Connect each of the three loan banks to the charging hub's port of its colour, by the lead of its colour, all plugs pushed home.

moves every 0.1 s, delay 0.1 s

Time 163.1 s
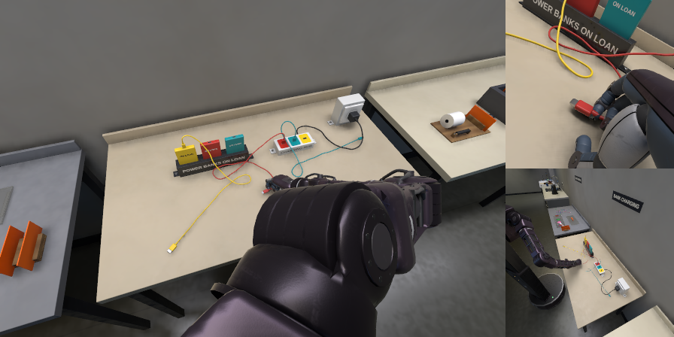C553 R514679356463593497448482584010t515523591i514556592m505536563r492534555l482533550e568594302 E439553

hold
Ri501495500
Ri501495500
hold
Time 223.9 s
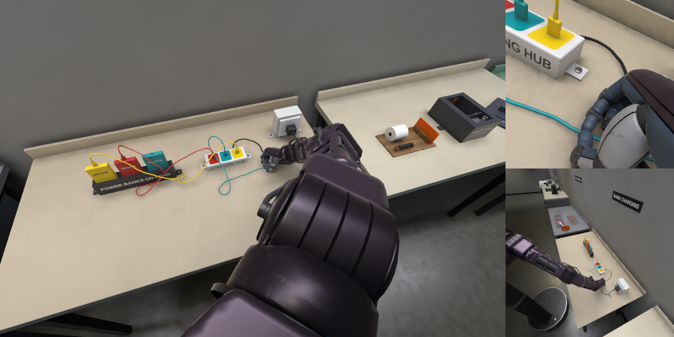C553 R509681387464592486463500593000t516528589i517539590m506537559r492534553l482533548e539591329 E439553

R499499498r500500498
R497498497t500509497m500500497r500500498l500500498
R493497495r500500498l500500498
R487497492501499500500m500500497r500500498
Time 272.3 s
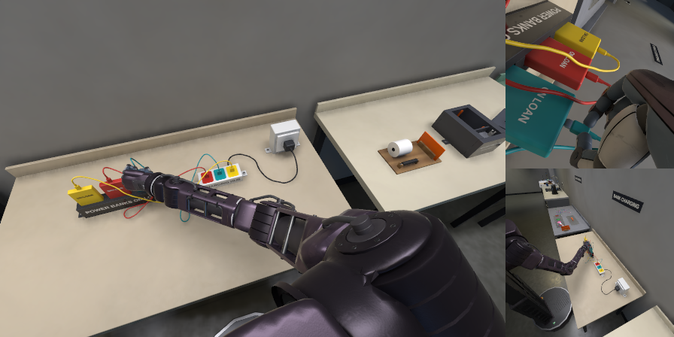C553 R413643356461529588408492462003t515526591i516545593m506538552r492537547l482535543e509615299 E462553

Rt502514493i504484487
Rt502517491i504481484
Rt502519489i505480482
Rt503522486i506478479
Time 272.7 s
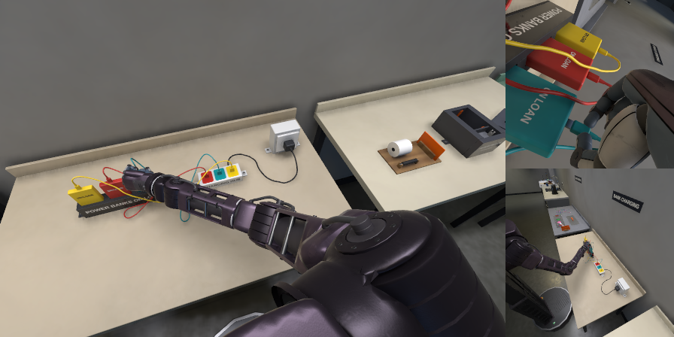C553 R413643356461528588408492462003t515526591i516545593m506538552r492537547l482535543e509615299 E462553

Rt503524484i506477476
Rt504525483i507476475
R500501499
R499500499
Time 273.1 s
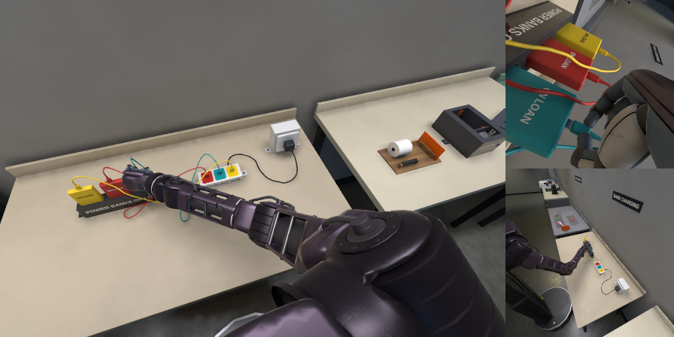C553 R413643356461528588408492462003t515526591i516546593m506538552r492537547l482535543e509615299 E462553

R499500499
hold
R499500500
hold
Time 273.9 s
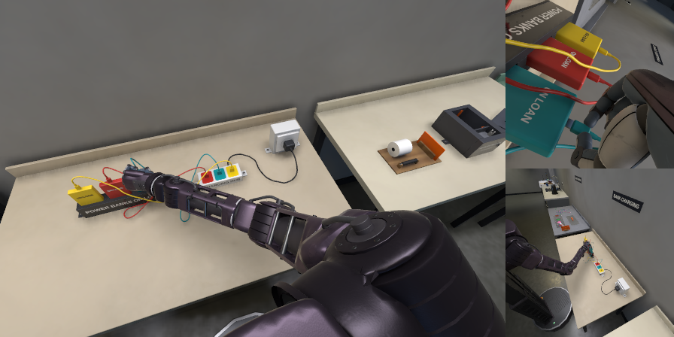C553 R412643356461528588408492462003t515526591i516546593m506538552r492537547l482535543e509615299 E462553

hold
hold
R499500499
R499499499
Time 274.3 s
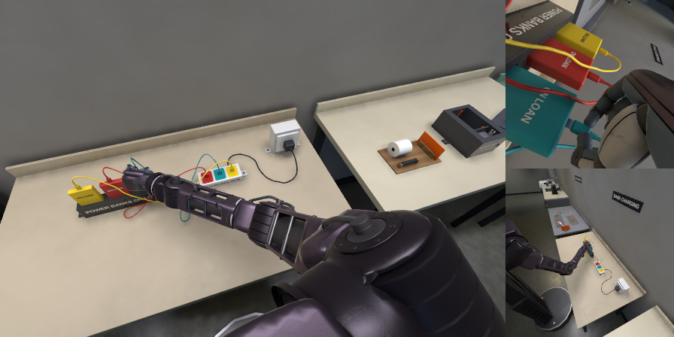C553 R412643356461528588408492462003t515526591i516546593m506538552r492537547l482535543e509615299 E462553

R499498500
Rt503523484i506476477
R500498499t502519488i505479482m500500499r500500499l500501499
Rt501514492i504483486
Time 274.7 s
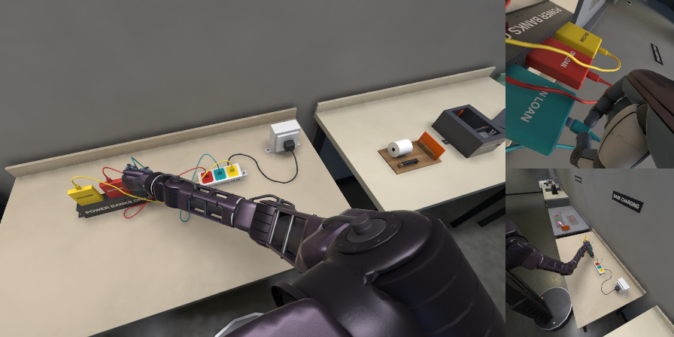C553 R413643356461529588408492462003t515526591i516546593m506538552r492537547l482535543e509615300 E462553

Rt501511494i503486489
hold
Rm500500501l500500501
R499500499501500498500
R499500500
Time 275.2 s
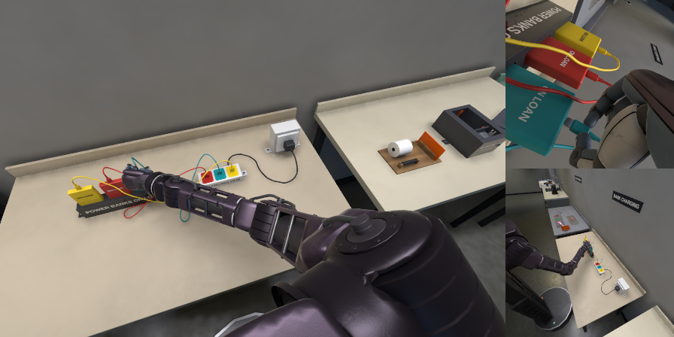C553 R413643356461529588408492462003t516526591i516545592m506538552r492537546l481536542e510615300 E462553

R499499500501500498500
R499500499500500498500
hold
R499501499
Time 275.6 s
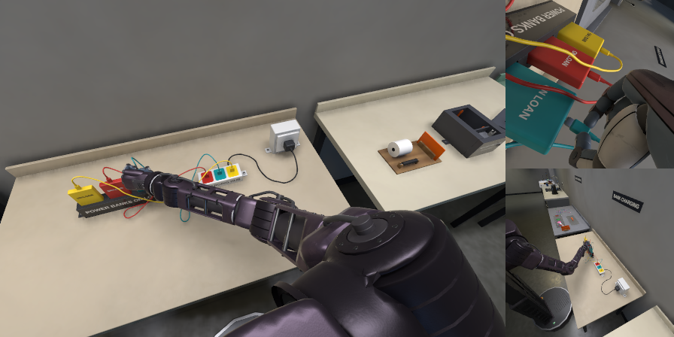C553 R412643356462529588408495462003t516526591i516545592m506538552r492537546l481536543e510613302 E462553

R499502499
R499503499
R500503499t501514492i504484487r500500501l501499500
R500503499t501517490i504482485
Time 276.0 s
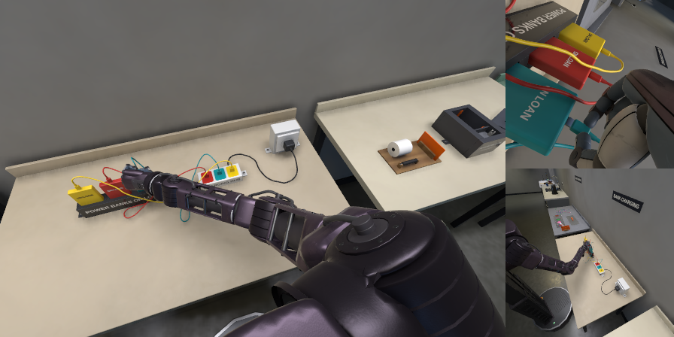C553 R412643357462529588408495462003t516526591i516545592m506538552r492537546l481536543e509613302 E462553

Rt502520488i505480483
Rt502522486i506478480
Rt502524484i506477478
Rt503525482i507476476
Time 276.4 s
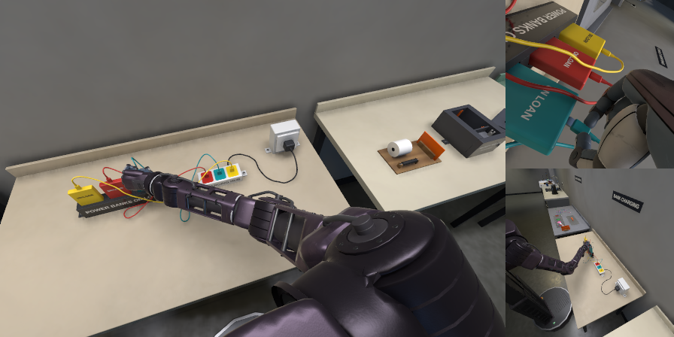C553 R412643357462529588408495462003t516526591i516545592m506538552r492537547l482535543e509614302 E462553

hold
hold
R499502498
R499502497
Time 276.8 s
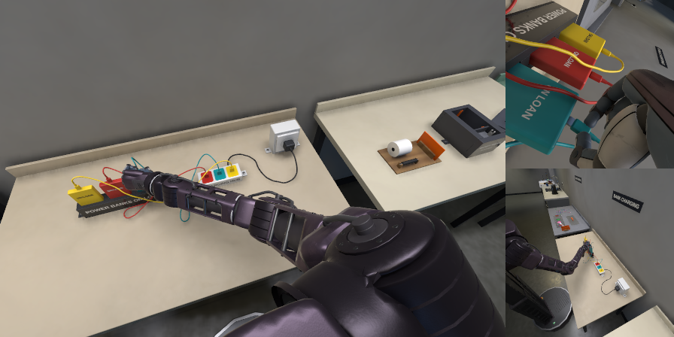C553 R412643357462529588408495462003t516526591i516546592m506538552r492537547l482535543e509614302 E462553

R499502497
R499501498
R499499498
R499498498
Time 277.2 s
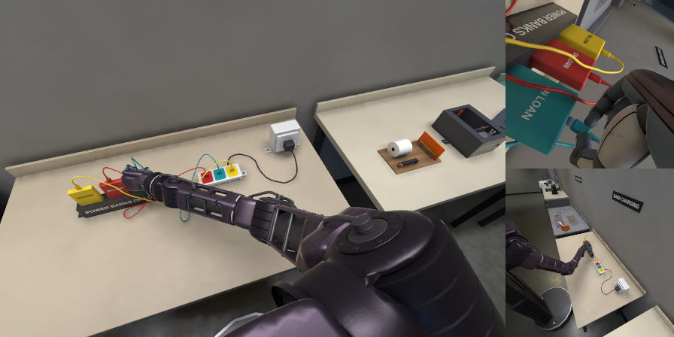C553 R412643356462529588408495462003t516526591i516546592m506538552r492537547l482535543e509614302 E462553

R499497499
Rt502521485i506478480r500500499
R500498499t500517489i504481484m500500499l500501499
Rt499512493i503485489
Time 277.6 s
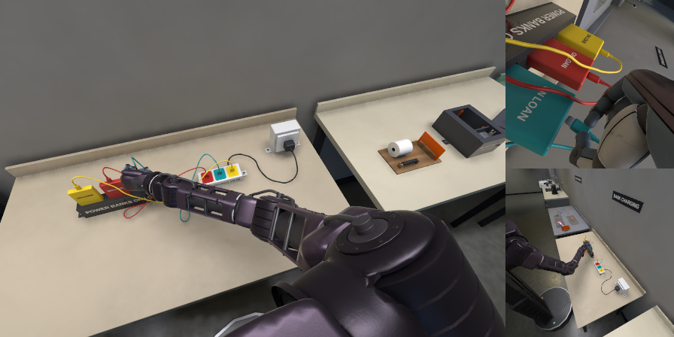C553 R412643356462529588408495462003t516526591i516545592m506538552r492537547l482535543e510613302 E462553

Rt499511493i503486489
hold
hold
hold
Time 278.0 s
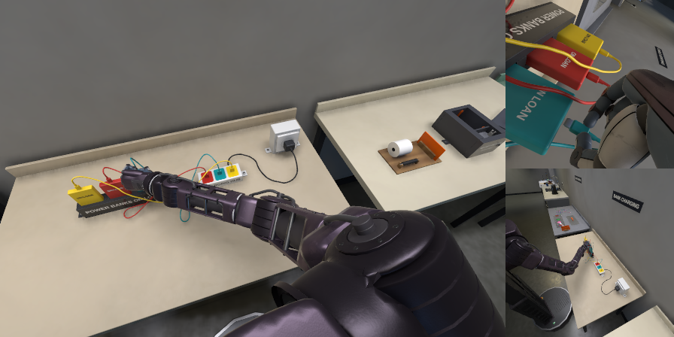C553 R413642356462529588408495462003t515526591i516545592m506538551r492537546l482536542e510613302 E462553

hold
hold
hold
R500500499501500500500
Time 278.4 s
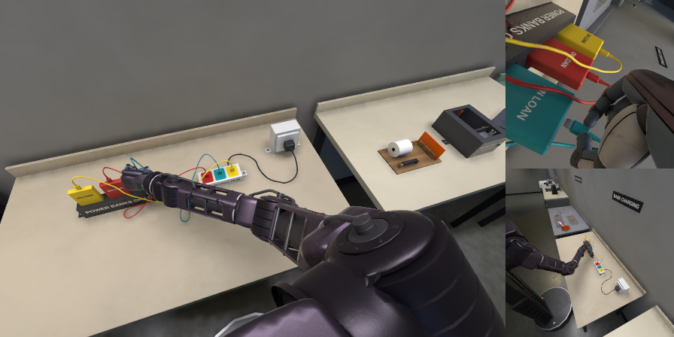C553 R413642356462529588408495462003t515526591i516545592m506538551r492537546l482536542e510613302 E462553

R500500499502500500500
R499500499502500501500t501512494i503486490m500500501r500500501l500499501
R499499499502500501500
hold
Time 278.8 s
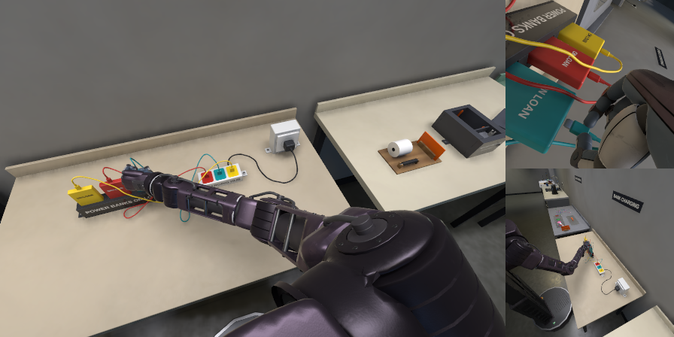C553 R413643356462528588408496462003t515526591i516545592m506538552r492537546l481536542e510614301 E462553

R500500499
hold
hold
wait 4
R499501498
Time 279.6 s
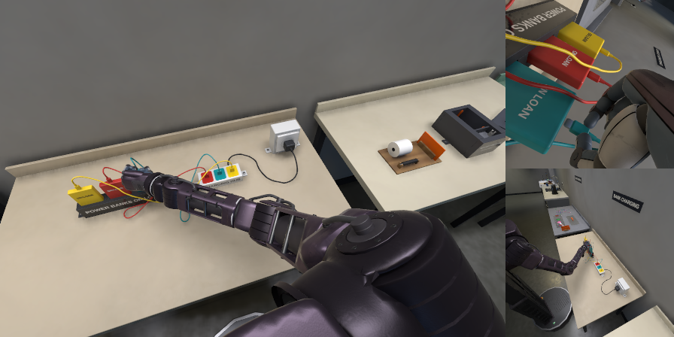C553 R413643356462527589408495462003t515526591i516545592m506538552r492537547l481535543e509615300 E462553

R499502498
R500502499
R500502499
R500502499
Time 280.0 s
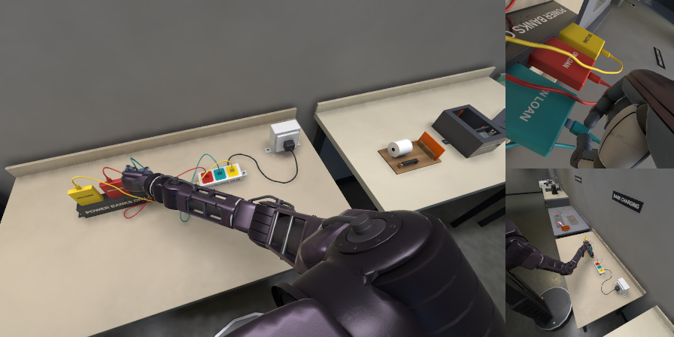C553 R412643356462527589408495462003t515525591i516545592m506538552r492537547l481535543e509615299 E462553

R500502499t501514492i503485489
Rt502516490i504483487
Rt503519489i505481485
Rt503521486i505479482
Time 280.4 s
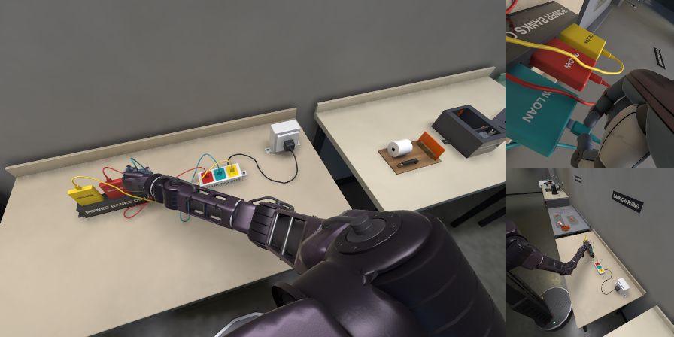C553 R413644356462527589408495462003t514526591i516545592m506538552r492537547l481535543e509615299 E462553

Rt504523484i506478479
R499500499t504526482i506476477
R499499499
R499498500t504525481
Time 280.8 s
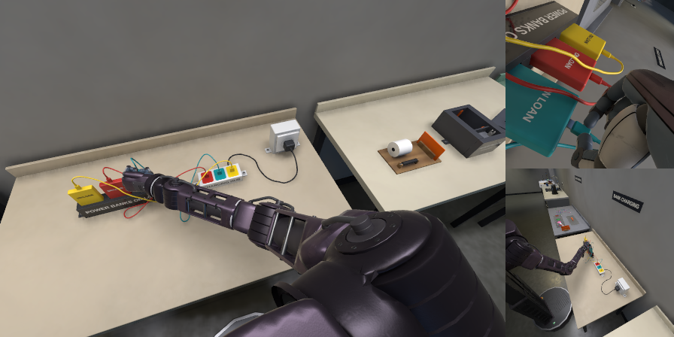C553 R412644356462527589408495462003t514526591i516545592m506538552r492537547l481535543e509615299 E462553

R499497500t504524483i506477478
Rt504519487i505480483m500500499r499500499l500501499
R500498499t503515490i504483487r499500498
Rt502512492i503486490r500500499
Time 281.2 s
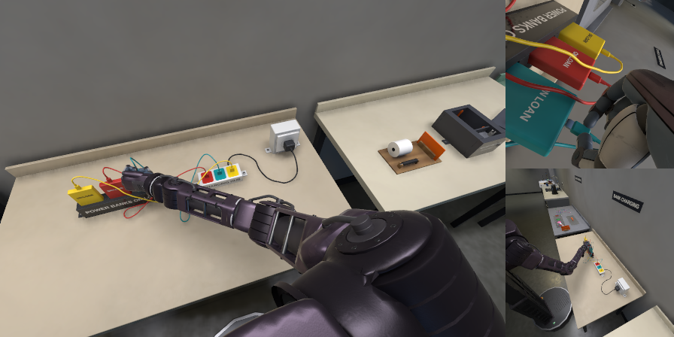C553 R412643356462527589408495462003t514526592i516545592m506538552r492537547l481535542e509615300 E462553

hold
Rm500500501l501500501
R499500499
R499501499
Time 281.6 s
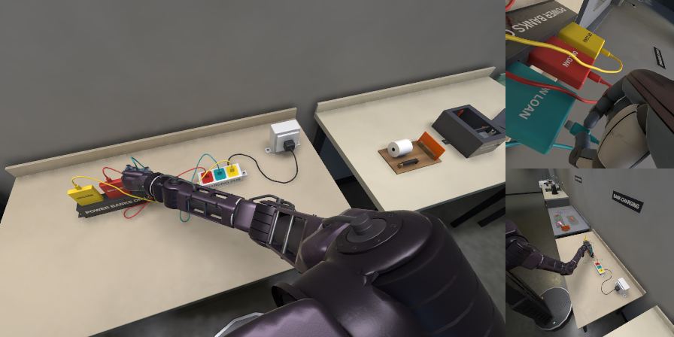C553 R413643356462527589408495462003t516526591i516545592m506538552r492537546l481536542e509615300 E462553

R499502499
R500502499
R500501499
hold
